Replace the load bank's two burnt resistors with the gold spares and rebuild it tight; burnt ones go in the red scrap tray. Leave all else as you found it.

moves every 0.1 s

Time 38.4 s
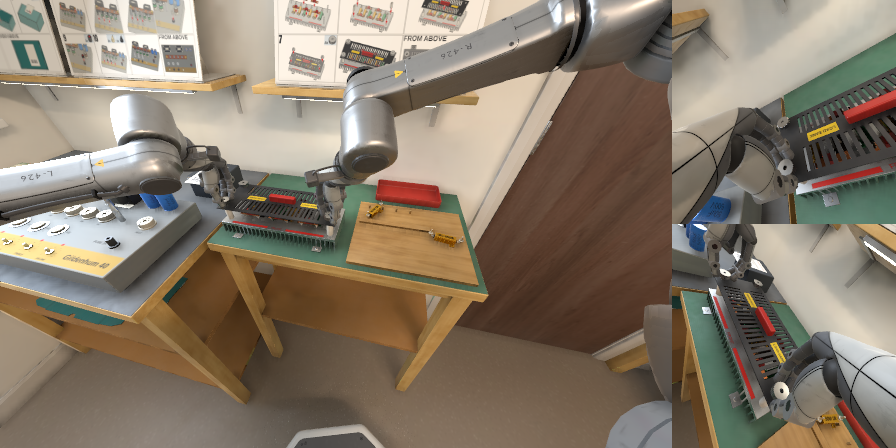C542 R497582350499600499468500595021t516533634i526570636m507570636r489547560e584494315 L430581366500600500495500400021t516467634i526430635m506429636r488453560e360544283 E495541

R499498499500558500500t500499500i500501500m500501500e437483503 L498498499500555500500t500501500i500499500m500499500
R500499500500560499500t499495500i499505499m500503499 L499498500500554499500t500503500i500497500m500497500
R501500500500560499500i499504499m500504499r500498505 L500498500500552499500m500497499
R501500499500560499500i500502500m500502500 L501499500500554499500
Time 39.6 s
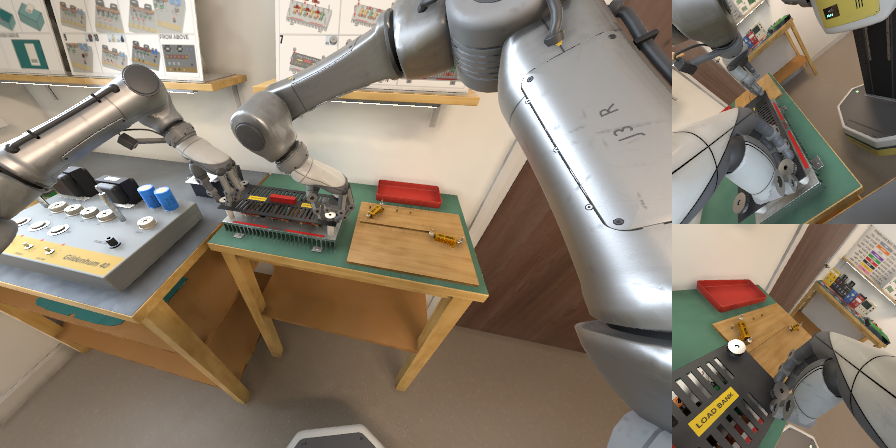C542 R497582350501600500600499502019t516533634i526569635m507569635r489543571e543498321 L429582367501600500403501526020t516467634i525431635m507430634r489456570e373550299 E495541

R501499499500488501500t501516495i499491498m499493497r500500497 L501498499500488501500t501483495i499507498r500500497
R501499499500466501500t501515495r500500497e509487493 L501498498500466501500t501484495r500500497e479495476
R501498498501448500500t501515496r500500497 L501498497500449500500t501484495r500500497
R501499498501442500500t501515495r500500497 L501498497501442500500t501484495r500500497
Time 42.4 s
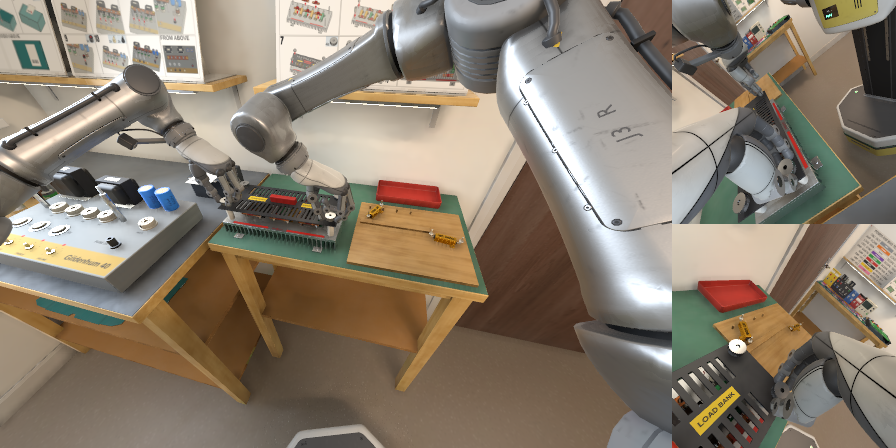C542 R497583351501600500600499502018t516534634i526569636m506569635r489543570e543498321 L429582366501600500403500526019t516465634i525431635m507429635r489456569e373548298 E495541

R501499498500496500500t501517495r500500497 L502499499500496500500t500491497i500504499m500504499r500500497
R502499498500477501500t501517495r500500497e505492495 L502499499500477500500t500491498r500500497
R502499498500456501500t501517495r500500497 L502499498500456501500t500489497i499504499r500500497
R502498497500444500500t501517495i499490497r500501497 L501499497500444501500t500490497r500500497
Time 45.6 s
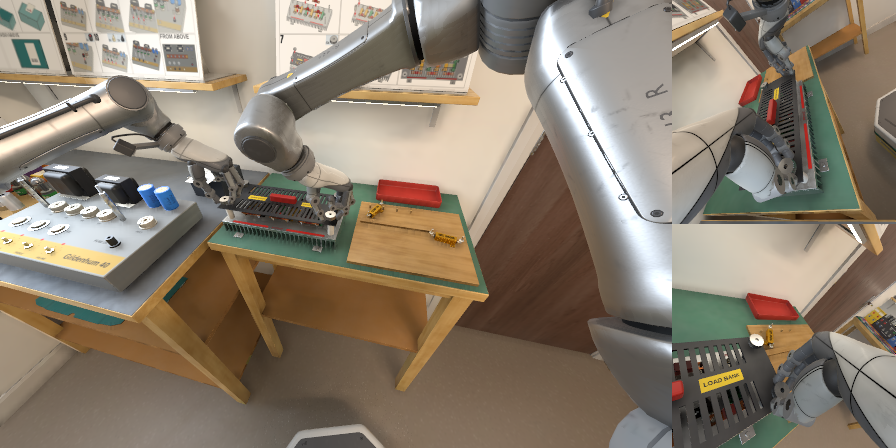C541 R497582351500600500591500541017t516535634i526568636m507569635r489544567e549492318 L429581367499600500401499485019t516465634i526430636m507430635r490456568e364544288 E495541

R502499499500441500500t501516495m500493498r500501497 L502499498501445499500t501487496i499508498r500500497
R502499499500442500500t501517494i498488496r500501497e549495496 L502499498501448499500t501486495i499509497m500508496r500500497
R502499499500442501500t501517494m500493497r500501497 L502499498501450500500t501484495m500509497r500499497
R502499499500441501500t501517494r500501497 L502499498501449500500t501484495r500499497
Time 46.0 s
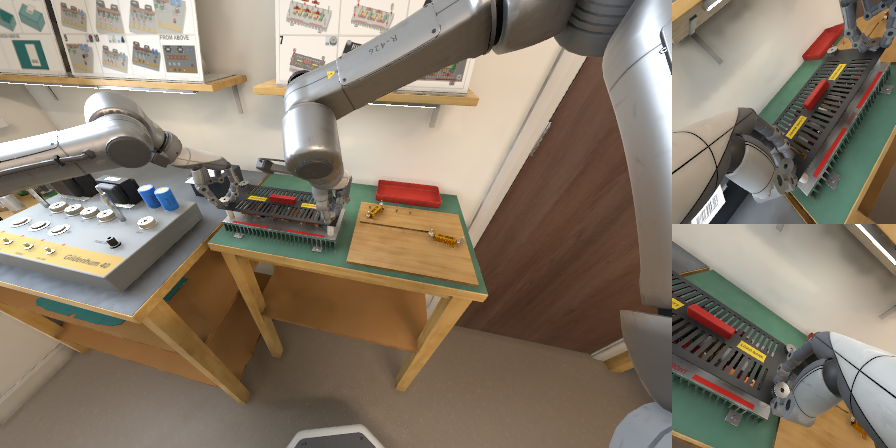C541 R497582351501600500520500598017t516535634i527568636m507568635r489545563e568490316 L429582366500600499446499416018t516465634i526431635m507430635r490456563e359539278 E495541

R502499499500442501500t501517494e562518498 L502499499501446500500t501485495
R502499499500447501500t501513496i498492497m500495498 L502499499501447501500t501488496i499507498m499507497
R501498499500466501500t500505499i499497499m500498499r500500501 L502498499501465501500t500496499i499502499m500502499r500500501
R501497500500490502500t500499500i500500501m500500501 L501497499501489501500t500501500i500499500m500499500
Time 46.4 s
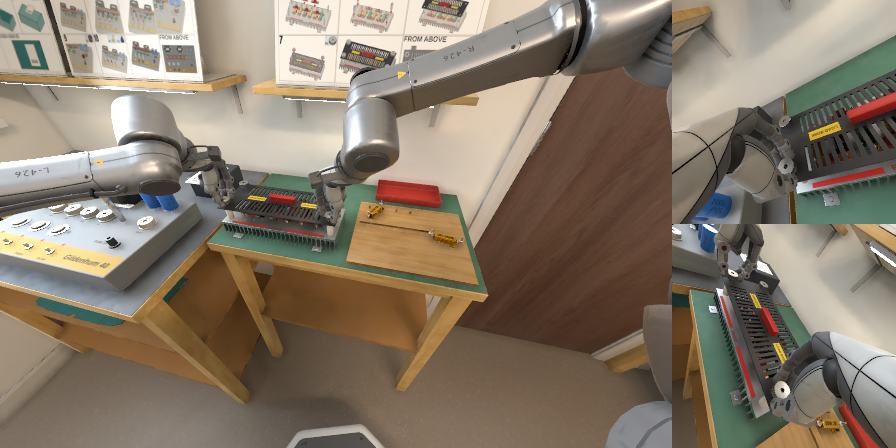C542 R497582350501600500452500588018t516534634i527568636m507569635r489545561e588497315 L429582366500600500510500400018t516466634i526431635m507431635r490455562e361540284 E495541

R499497498500520501500i500501500m500501500 L499497498500520500500
R499498498499544501500e456480501 L499497498500543500500i500499500m500499500
R498498499500556500500t500500499i500501499m500501499 L498498499500553500500t500501500i500499500m500499500
R499498499500559499500t500497500i500502500m500503500 L499498500500552500500t500503500i500497500m500497500
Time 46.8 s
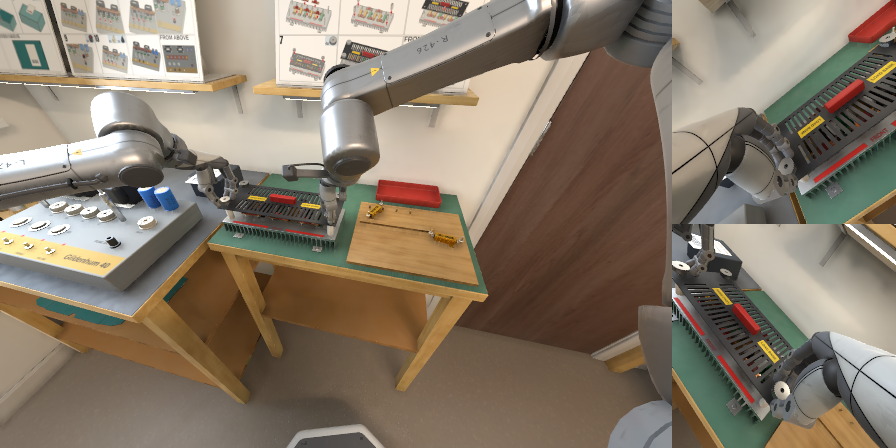C541 R497582350499600499487501599021t516533634i527570636m507570635r489545562e575491315 L429581366500600500473500404022t516466634i526429635m507428636r490455563e359539279 E495541

R501499500501560499500t499495500i500504500m500505500e437494504 L500498501500551499500i500497500m500497499
R501500500501560499500t499496500 L501498501500551499500
R500500500500560499500t500498500m500501500r500499504 L501499500500554499500t500503500i499500500m501500500r500501504
R500501500500560499500t500502500i499495499m500498500r500498510e456516509 L502500500500557499500t500499500i499502500m500501500r500501509
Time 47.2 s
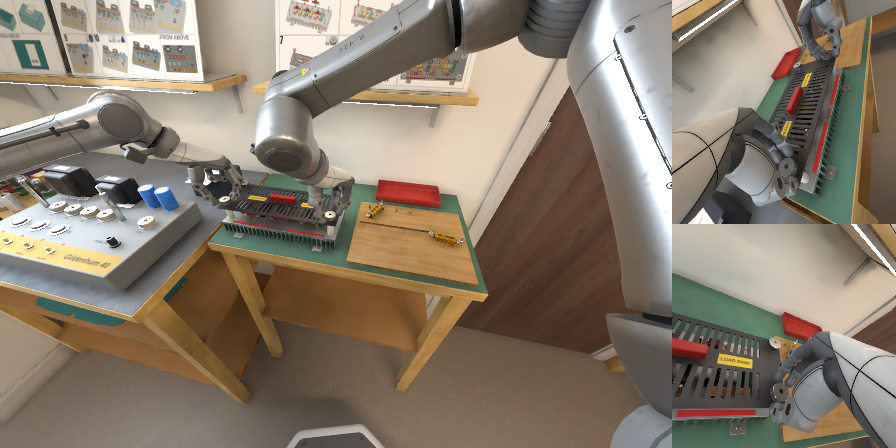C541 R497581351499600500565500576030t515528634i527574636m507575635r489545562e553491318 L429581367499600500416499446028t515469634i526425636m507425635r490455563e361541283 E495541

R501502500500560499500t501504500i499493499m500495500 L502500501500559499500t501496500i499505500m500504500
R501502499500556499500m500495500 L503500500500556500500i500505500m500505500
R501500499500536500500t501503500i499500500m500495500r500500501 L503499499499537500500t501496500i500506500
R502500498500515500500t500503500m500495500 Lt500499500i500500499m500504500
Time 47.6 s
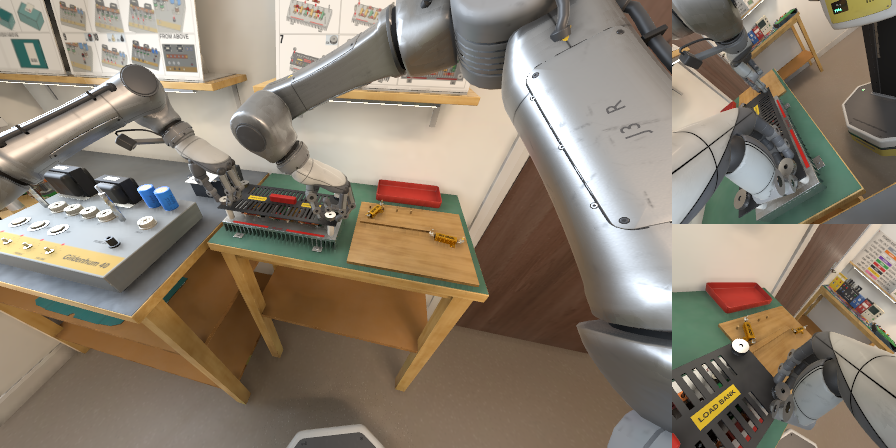C542 R497582351500600500600500507021t516532634i526569635m507571635r489543572e543498321 L429582367501600501402500520021t516467634i526430636m507429635r490456571e372546297 E495541

Rt500500501m500501500 Lt500496499i500502499m500501500
Rt500504499i500496499m500498499r500500499 Lt501489497i499505499m499503499r500500497
R500499499t501511496i499492498m500495497r500500497 Lt502484495i499508498m499506497
Rt501510497r500500497 Lt501483495i499508498m500507497r500500497
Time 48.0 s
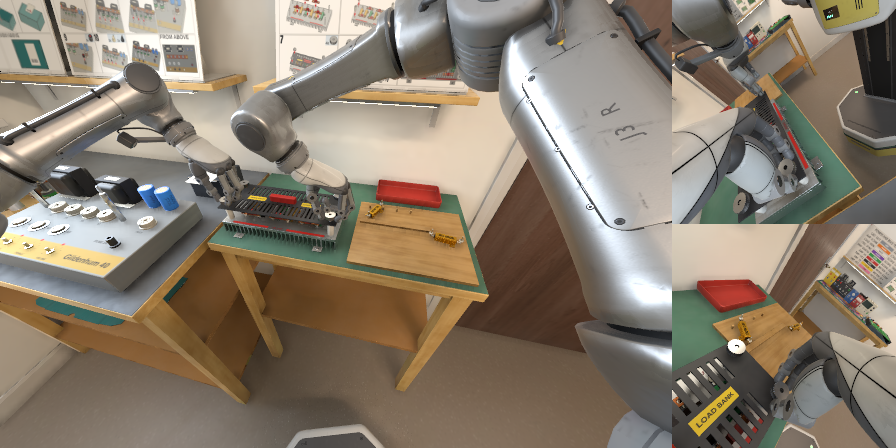C542 R497582351500600500600500502019t516534634i526569635m507569635r489543570e543498321 L429582367500600500403500526019t516466634i526431635m506430635r490456569e373546298 E495541

Rt500507498i499494499m500496499r500500497 Lt501487496i499506498m500505498r500500497
Rt500508498m500496499r500500497 Lt501487496r500500497
R500499500t500510497i499492498m500495498r500500497 Lt501487496i499506498r500500497
Rt500509497i499493498r500500497 Lt501486496m500505498r500500497
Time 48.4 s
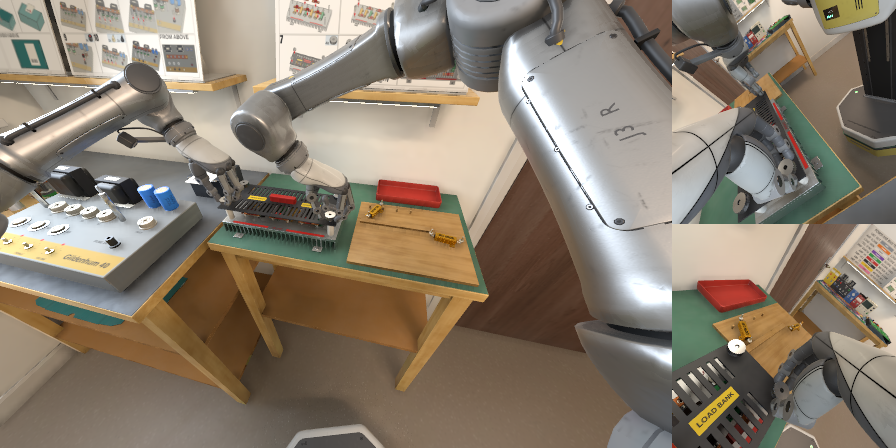C542 R497582351500600500600500502018t516534634i526569636m507569635r489543567e543498321 L429582367500600500403500526018t516466634i526432635m506431635r490456566e373546298 E495541

Rt500511497i498492498m500494498r500501497 Lt501486496r500499497
Rt500512496i498491497m500493497r500501497 Lt501485495r500499497
R501499499500495500500t501513496r500501497 L501499499500489500500t501485495i499507498m500506498
R501499499500485500500t501513496r500501498 L501499499500470500500t501485495r499499498e481495478
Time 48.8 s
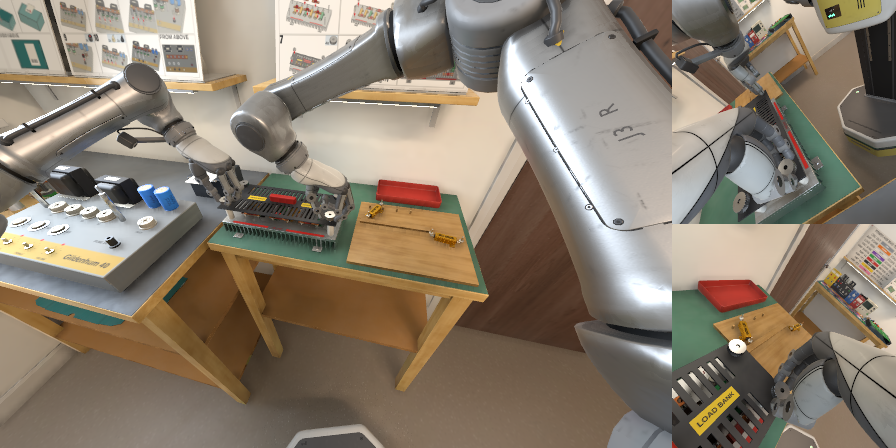C542 R496582351500600500600500504018t516534633i526569635m507568635r489545562e543498321 L429582367500600500402500521018t516466634i526432635m506431635r490455562e372546297 E495541

R500498499500477500500t501513496r500501498 L501499498501454500500t501484495i498507498
R500498499500475500500t500513496r500502499e506491495 L501499498501449500500t501485495r500498499
R501499499500474501500t500512496 L501499498501449500500t501485495
R501499500500474501500t500512496i499490497 L501499498501452500500t500485495i499508498
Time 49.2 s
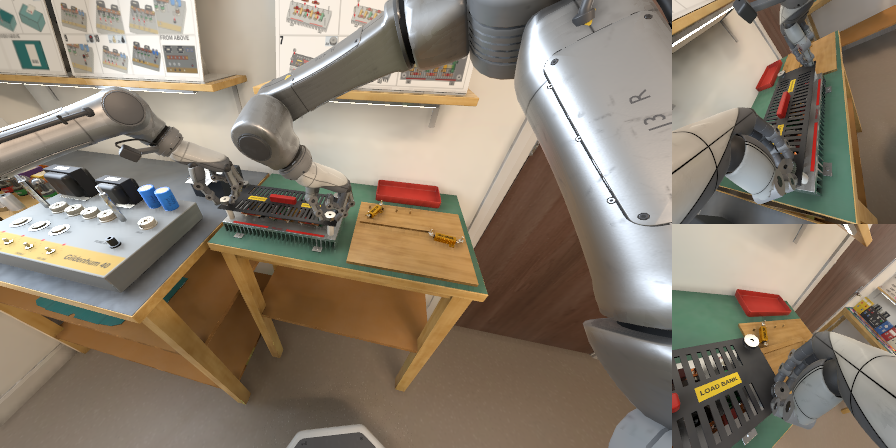C541 R497582351500600500593500536017t516535633i525569635m507568634r489547560e546494319 L429582367499600499411499455018t516465634i525431635m506431635r489453560e362541284 E495541

R501499500500474500500t500512496m500495498 L502499498501454500500t500485496
R500499500501474500500t500513496m500496499 L501500499501455500500t500486495
R500499501501474500500t500513496 L501500499501455500500t500486495
R500499500500474500500t500513496 L501499499501454500500t500486495
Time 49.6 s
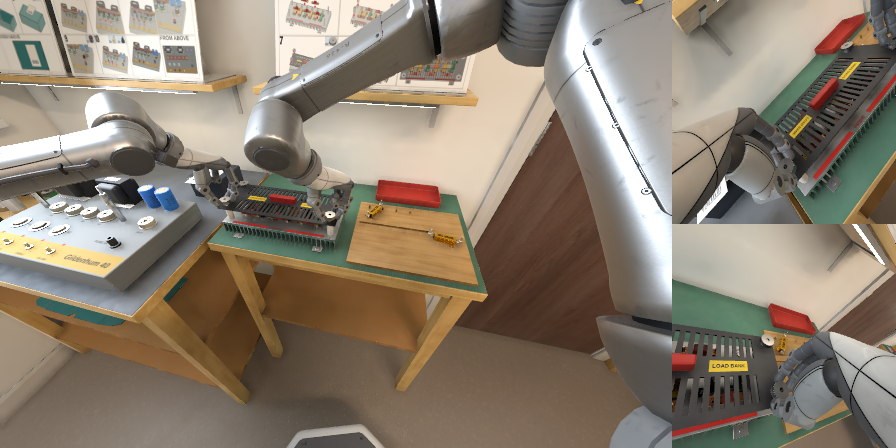C541 R497582351500600500577500564017t516535633i526569635m506567634r489547560e552491318 L429582367500600499449499414017t516465634i526431635m506431635r489453560e359538278 E495541

R500499500500480500500t500506499i499495499m500497499e513496497 L501499500501462500500t500493498i499504499m500503499e506499511
R501498499500489501500t500501500i500501500m500499499 L501498499501479500500t500500501i500501500m500501500
R500497499500493501500t500500499i500502500 L501497499500496501500t500501500i500499500m500499500
R500497499500491500500t500500499m500500499 L500497499500507501500
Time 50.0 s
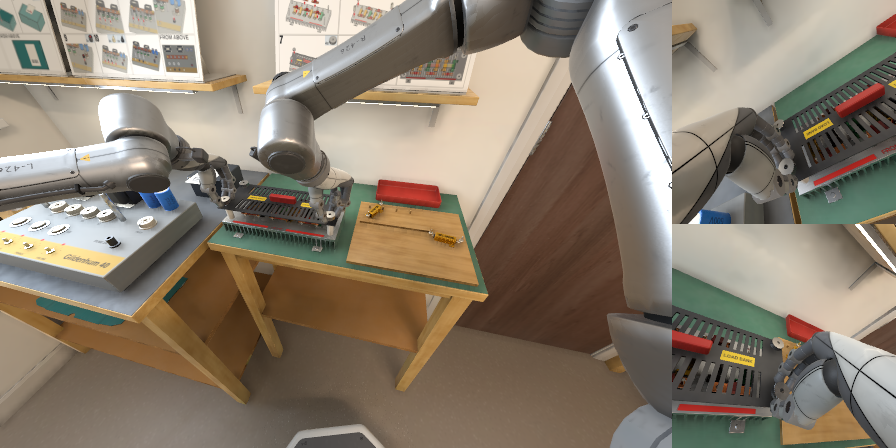C541 R496582351500600500559500580020t516533633i526570635m506569635r489547560e556490317 L429581366500600500488500401020t516467634i526430636m506430635r489453560e360538280 E495541

R501498499500488500500i500501500m500500499 L500498499500511500500t500500499i500499500m500499500
R501499499501487500500t500499500i500502500 L500499499500512500500t500501500i500499500m500499500
R501500499500487501500t500499500m500500499 L501500499500512500500t500503500i500497500m500497500
R501501499500486501500 L501500499500511500500
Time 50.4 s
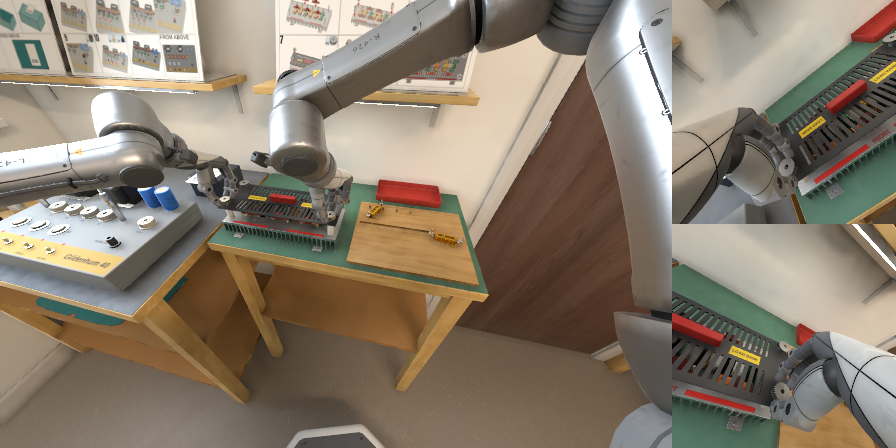C541 R497582351500600500544500590023t516532633i526572635m506570634r489547560e561489317 L430581366500600500472500404024t516468634i526428636m506428635r489453560e359537279 E495541

R501501499500489500500t500500501i500496500m501502501r500497511 L501500499500509500500t500498501i499505500m500504500r500504511
Rt500501501m501503501 Li499506500
Rt500502501i500495500 L501499499501502500500t501496501i499506500m500505500
Rt500503501i500495500 Lt500499499i500503499m500501499
